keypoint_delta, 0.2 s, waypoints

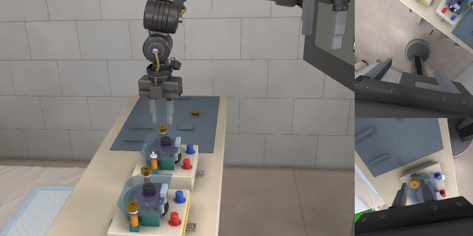R -64 495 1072, 0 100 1, 96 1 -28, 33. L 283 221 853, 0 100 0, -18 0 98, 110. Base. Camera 623, -2 42 91, 100 4 0

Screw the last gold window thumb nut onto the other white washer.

R508496524499500493502500506 L500500500 B500500500
